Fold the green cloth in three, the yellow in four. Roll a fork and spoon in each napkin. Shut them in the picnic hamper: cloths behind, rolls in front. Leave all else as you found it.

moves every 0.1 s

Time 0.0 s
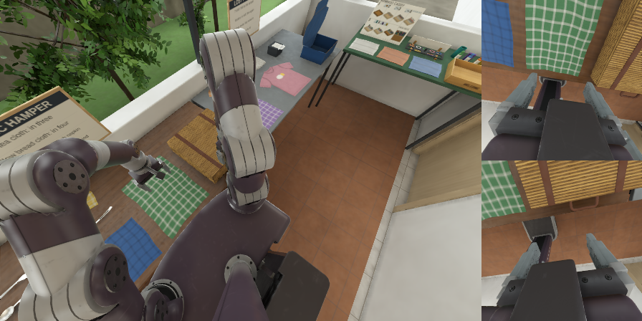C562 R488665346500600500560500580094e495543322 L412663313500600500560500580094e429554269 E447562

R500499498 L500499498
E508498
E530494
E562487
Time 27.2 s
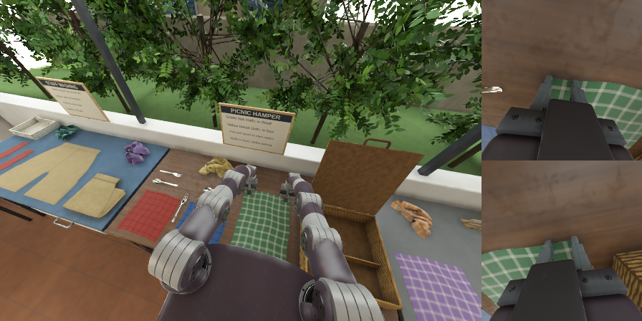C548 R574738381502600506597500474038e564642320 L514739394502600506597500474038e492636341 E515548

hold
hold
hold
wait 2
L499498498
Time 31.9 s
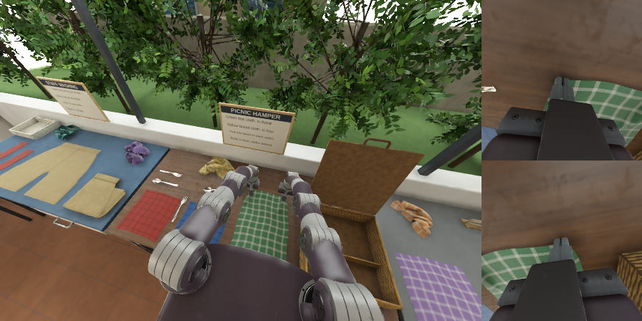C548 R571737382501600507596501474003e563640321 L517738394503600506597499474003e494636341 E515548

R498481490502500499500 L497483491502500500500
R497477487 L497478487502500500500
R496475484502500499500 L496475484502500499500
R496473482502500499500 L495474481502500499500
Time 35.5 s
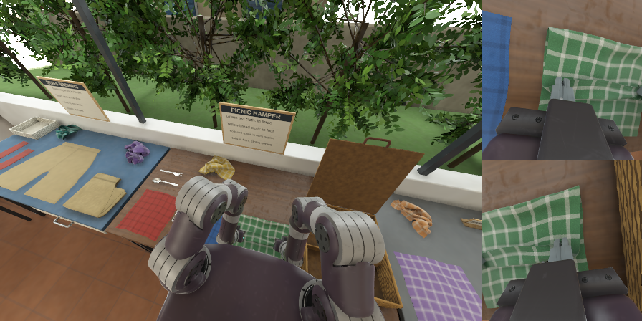C548 R552733314499588547597513478003e552616302 L499735326527588539594485470003e493616317 E515548

hold
hold
hold
hold
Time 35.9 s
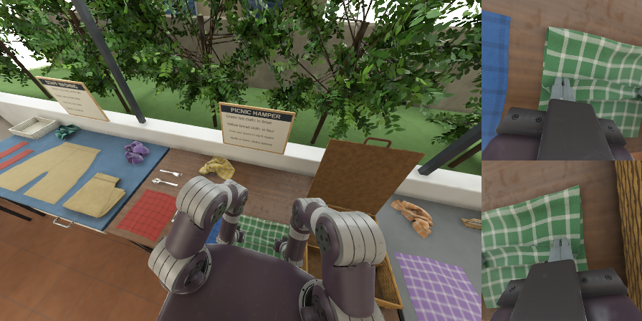C548 R552734313499588547597513478003e552616301 L499735326527588539594485470003e493616316 E515548

R502497501 L499497501501499500500
R503493504500501499500 L500493505
R503489508501501499500 L500488508502500500500
R503485511502500499500 L501485511502500500500
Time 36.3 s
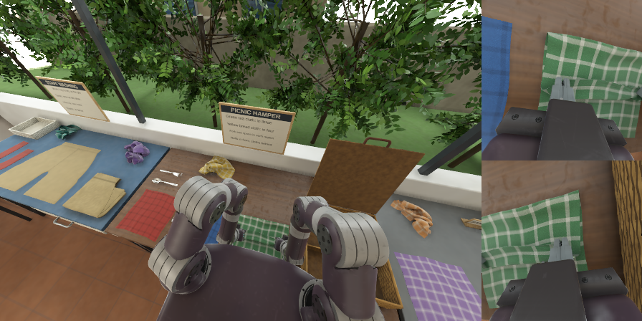C548 R553731315500588548597513477003e552613301 L500732328527588540594484470003e492614316 E515548

R504480516503500498500 L502481516503499500500
R506477520503501498500 L504477519504499500500
R507476523504501498500 L505476522504499500500
R507476524504501498500 L505475524504499500500
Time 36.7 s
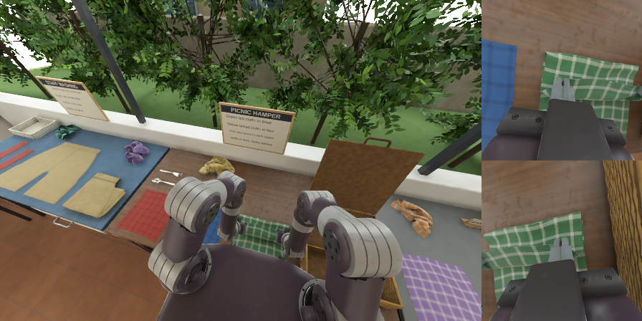C548 R554723323501585552597512478003e554605302 L502724335528585544594485470003e491606318 E515548

R507475526505501498500 L506475526505499499500
R508475527505501498500 L506476527506499499500
R508477528505500498500 L507477528506499499500
R509478529506500498500 L507478529506499499500
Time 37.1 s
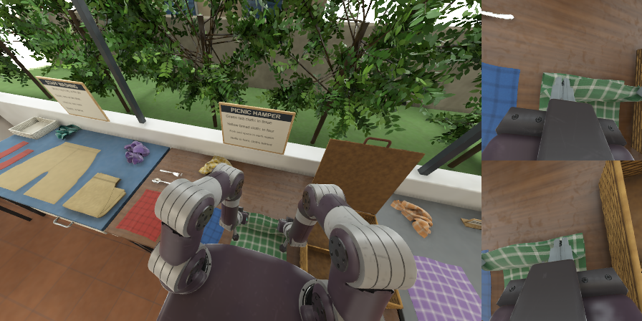C548 R557713334503582558597512478003e555597302 L505714346529582550594486470003e489598319 E515548

R510480532506501498500 L508480533506499498500
R509483533507501498500 L508483533507499498500
R507489525508501499500 L506488526508499497500
R504495512509500499500 L502495512509500496500
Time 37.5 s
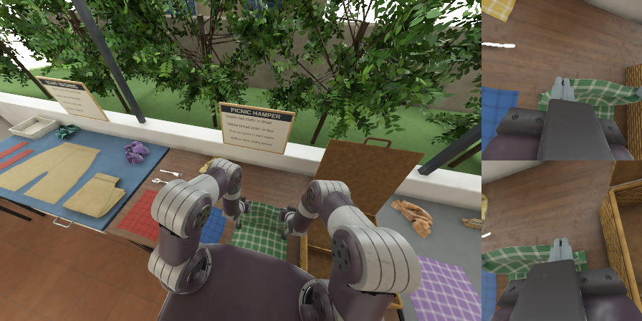C548 R560707346505576565597512479003e557595302 L508708358531576558594485469003e488595320 E515548

R499504491510500499500 L497504492509500495500
R495511475511500499500 L493512475508500495500
R494515470510500500500 L491516470507500495500
R494518472508500500500 L491519472506500495500
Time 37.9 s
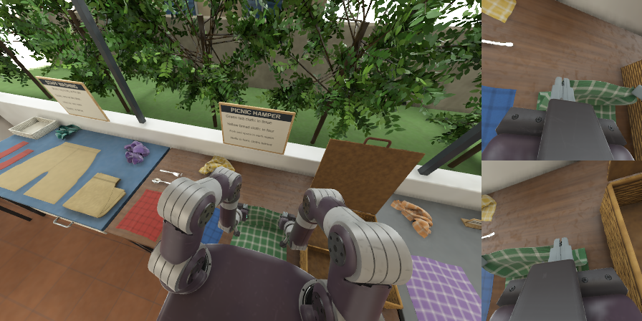C548 R559710340505566575597515481003e556604301 L506712351536566566593483467003e488604318 E515548

R494521475507499500500 L493522476506501495500
R495523476507499501500 L493523478505501495500
R496524477505500501500 L493523478504500496500
R496523478504500501500 L493523479503500497500
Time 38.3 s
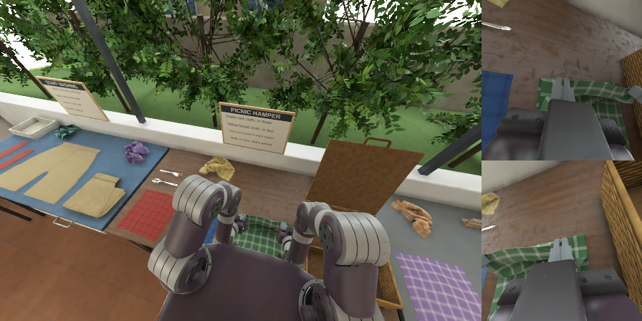C548 R556720330503559581597518484003e555619298 L504721342541559570591479464003e488620315 E515548

R496520482 L494520482502500497500
R497516485502500500500 L494517486
R498512489501500500500 L496513490500500499500
R500509492501500500500 L497509494500500499500
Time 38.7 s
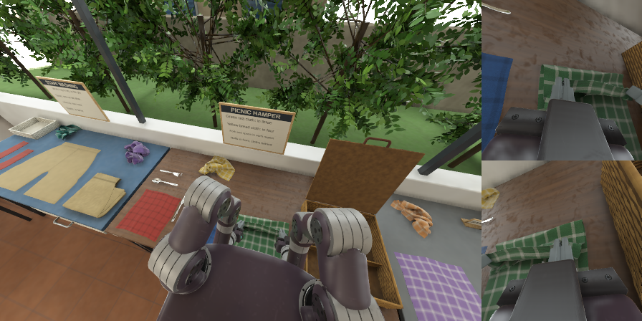C548 R555727324502556583597519485003e554629295 L502728336543556570590477463003e487630312 E515548

L498504496
R501501498 L498501498500500500500
Re501504513
hold
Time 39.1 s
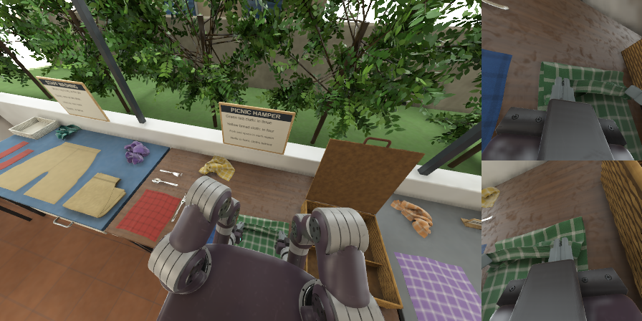C548 R554728323501556583597519485003e554631296 L502729335544556570590476462003e487631312 E515548

hold
hold
hold
hold
R501496501e501498508 L499496501e507501510
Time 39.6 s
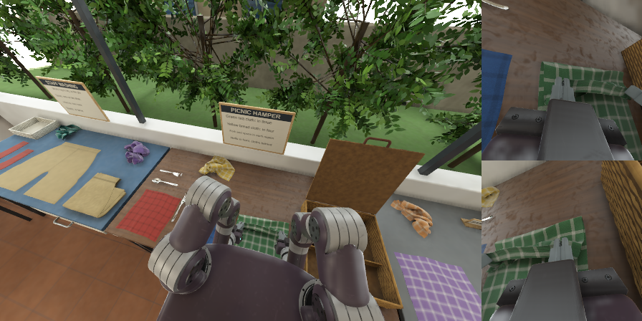C548 R555728323501556583597519485003e554631296 L502729335544556570589476462003e487631312 E515548

R502492504 L500492503
R502488507 L502488507
R503484508 L503484509501499501500
R503479510500501499500 L503479511
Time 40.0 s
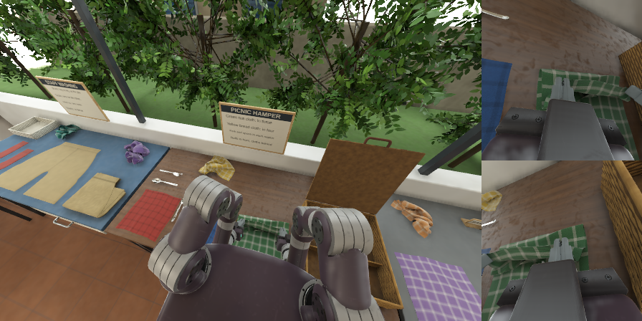C548 R555722326502556583597519485003e554627299 L503724338544556570590477463003e489627316 E515548

R503475513 L504475513
R503474516500501499500 L505474516501499501500
R504474518500501499500 L505473517
R505472518500501499500 L505472517500499501500
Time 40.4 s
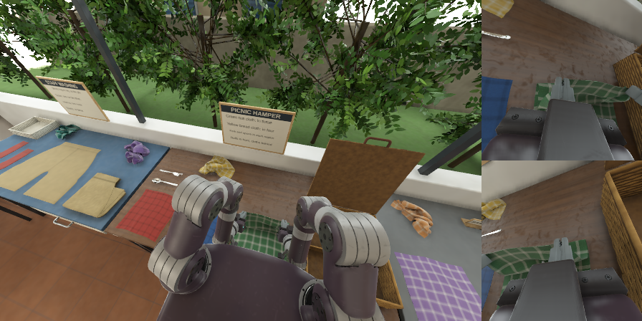C548 R557712333503556583597518484003e555615302 L505713345542556571590478463003e489615318 E515548

R505471518499501499500 L505471517500499501500
R504470518499501499500 L505470518500499502500
R504470519499501499500 L505470518500499502500
R505474520499501499500 L506473519500499502500
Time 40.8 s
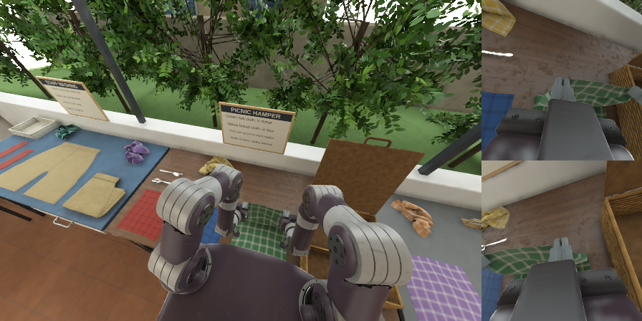C548 R559699341505558582597516482003e556600302 L507701353540558571591480465003e489600319 E515548

R506479521499500499500 L506479520500499502500
R506488522499500499500 L506488522
R506497523498501499500 L506497523499499502500
R506507524498501499500 L506507524
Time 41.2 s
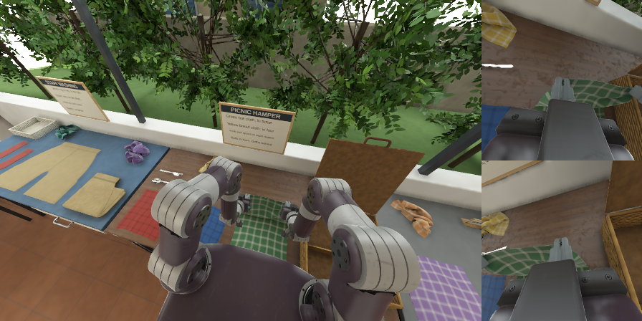C548 R561696351507559580597514481003e557593303 L510697362537560571592482466003e488594321 E515548

R506514524498501499500 L507514525499499502500
R506519524498501499500 L506519524499500502500
R506522522 L506521522499500502500
R506526520499500499500 L506526521
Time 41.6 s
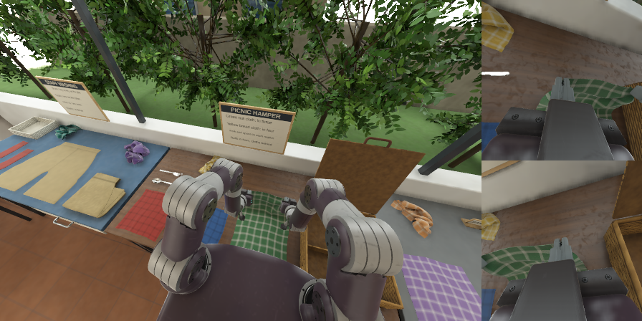C548 R564705361508561579597513480003e558600307 L513706373536561570593484467003e489600325 E515548

R505527518 L505528518500499501500
R503519511 L502520511
R501508501 L500507502501500500500
R497492487501500500500 L496492487
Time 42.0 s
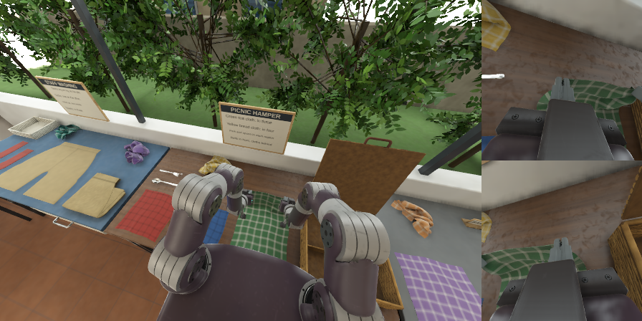C548 R565711364508561578597512480003e559608309 L513713376535561571593485467003e489608327 E515548

R493482475 L493482475501500499500
R492483470502500501500 L492484469501500498500
R492493469502499501500 L492493469501501498500
R492501470502499501500 L492501470500501498500
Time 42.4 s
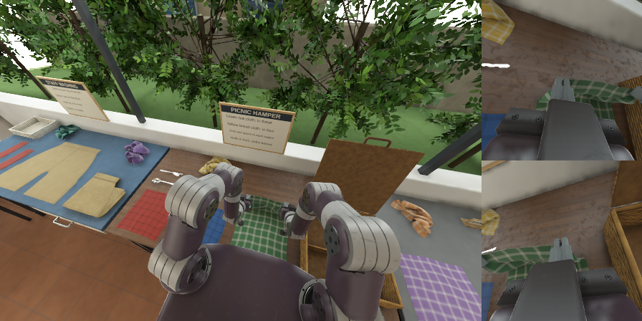C548 R562707353507560580597514481003e558603307 L510708365537560571593483466003e490604324 E515548

R492504470 L492505470500501498500
R492506470501499501500 L492507470500501498500
R492508471502499501500 L492508470500501498500
R493513472 L492512472500501498500
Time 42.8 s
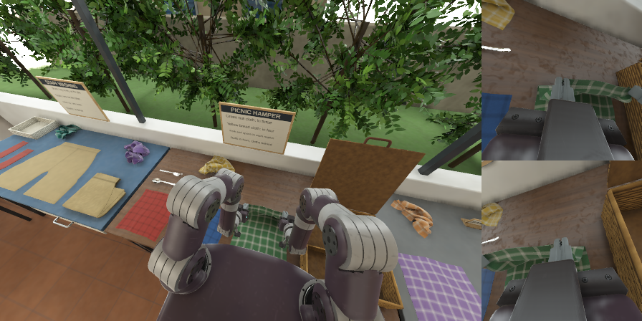C548 R559710341505558581597516482003e556608304 L507711352539559571592481465003e490608321 E515548

R494516474501499501500 L493517475500501497500
R494519476501499502500 L493520476
R494521476 L494521477500501498500
R494522478501499501500 L494521478501501498500
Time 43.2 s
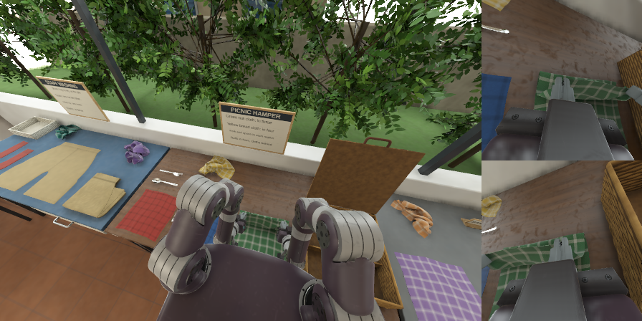C548 R556718331503558582597518484003e555618302 L505720343542557570590478464003e490618319 E515548

R495521479502499501500 L494521479500501498500
R496518482 L495519483500501498500
R497515485501500501500 L496516487
R497512490 L497512490500500499500
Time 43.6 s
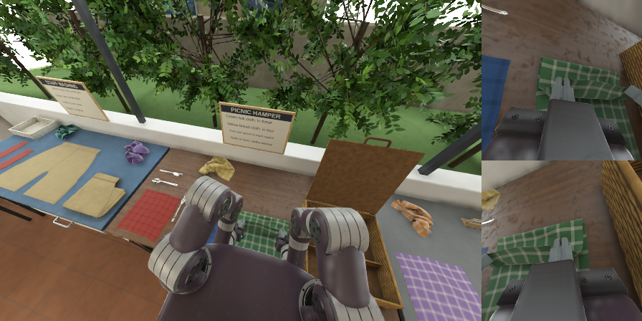C548 R555726325502556583597520485003e554629299 L503727336544556570590476463003e489629316 E515548

R498509493 L497508493
R499504495 L498504496
hold
L500499499
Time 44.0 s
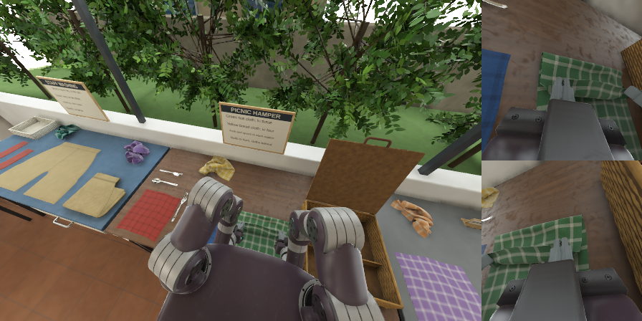C548 R554728323502556583597520485003e553632298 L502729335545556570589475463003e489632315 E515548

hold
R500499499500499500509 L499499499500500500509
hold
R500499498500500500511 L499499498500500500518
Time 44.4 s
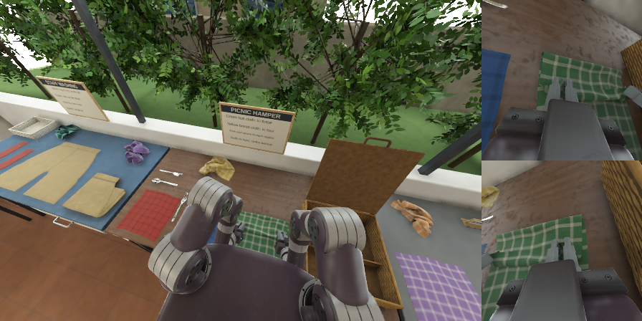C548 R554728323501556583597520485023e553631298 L502729335545556570589475463023e489632315 E515548

R500499497499500500500 L499498497499500500500
R500497496497500500507 L498497496498500501507
R500493493492500501500 L496494493493500504500
R499489490487501501506 L495489490489500507506
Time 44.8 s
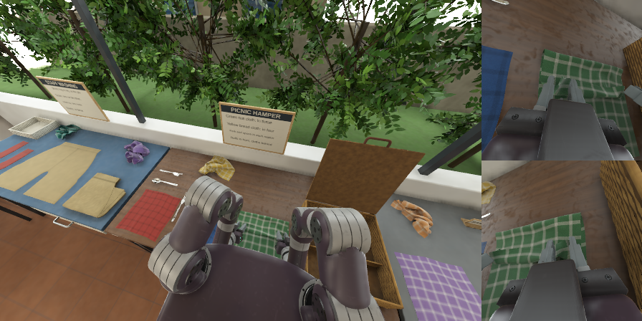C548 R554726321501563578597519484036e554628299 L501727333542563566590476464036e489629315 E515548

R498487487484500500500 L494487487487500509500
R498488485483500500500 L494488485486500509500
R498490485483500500500 L494490485486500509500
R498493486484500501500 L494493487486500509500
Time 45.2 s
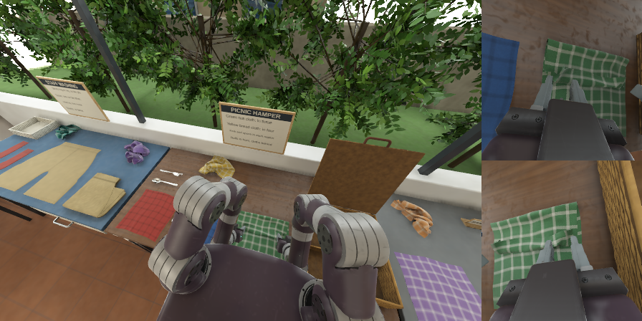C548 R554721315501579561597515480036e553613303 L499723328533579552593481469036e492614317 E515548

R497495486484500501500 L494495487486501509500
R497496485483500500500 L494496486486501509500
R497497485483500500500 L494496486486500509500
R497497484484501500500 L494497485486500509500
